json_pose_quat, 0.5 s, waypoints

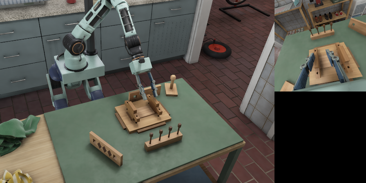R 554 236 141, 72 3 -69, 4 -100 -1, 49. Base. Camera 1457 -332 1017, -68 37 -63, 44 90 6
{"arm": {"position": [0.554, 0.236, 0.141], "rotation": [0.010, -0.920, -0.017, -0.391], "gripper": 0.049}, "base": [0.000, 0.000, 0.000]}

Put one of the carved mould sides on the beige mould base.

{"arm": {"position": [0.632, 0.051, 0.145], "rotation": [0.060, -0.911, -0.127, -0.387]}}
